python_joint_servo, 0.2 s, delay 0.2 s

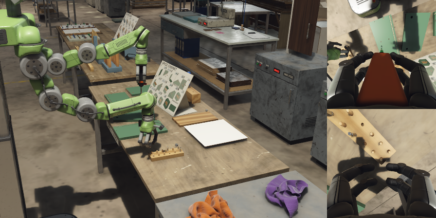R joints 0 17 33 47 140 119 -84, 594 -195 66, 0 0 -100, -72 -69 0, 22, tips 18 -21 131, 18 17 131, -18 17 131, -18 -17 131. L joints -12 49 48 17 114 154 16, 649 80 339, -3 0 -100, 34 94 -1, 35, tips 18 26 146, 18 -25 146, -18 -25 146, -18 25 146. Torso joints 772. Base. Camera 63 -1822 988, 33 86 -39, 94 -35 0
right.servo_j([-0.005, 0.302, 0.572, 0.821, 2.435, 2.085, -1.468])
right.gripper.move(0.022)
right.move_thumb(0.018, -0.021, 0.131)
right.move_index(0.018, 0.017, 0.131)
right.move_middle(-0.018, 0.017, 0.131)
right.move_ring(-0.018, -0.017, 0.131)
left.servo_j([-0.204, 0.850, 0.838, 0.298, 1.997, 2.696, 0.286])
left.gripper.move(0.035)
left.move_thumb(0.018, 0.026, 0.146)
left.move_index(0.018, -0.025, 0.146)
left.move_middle(-0.018, -0.025, 0.146)
left.move_ring(-0.018, 0.025, 0.146)
torso.move(0.772)
base.move(0.000, 0.000, 0.000)

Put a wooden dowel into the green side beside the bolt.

right.servo_j([-0.005, 0.300, 0.573, 0.822, 2.435, 2.086, -1.469])
right.gripper.move(0.017)
right.move_thumb(0.018, -0.020, 0.131)
right.move_index(0.018, 0.016, 0.131)
right.move_middle(-0.018, 0.016, 0.130)
right.move_ring(-0.018, -0.016, 0.130)
left.servo_j([-0.204, 0.850, 0.842, 0.295, 1.995, 2.699, 0.284])
left.gripper.move(0.020)
left.move_thumb(0.018, -0.004, 0.133)
left.move_index(0.019, 0.018, 0.122)
left.move_middle(-0.017, 0.019, 0.121)
left.move_ring(-0.017, -0.017, 0.122)
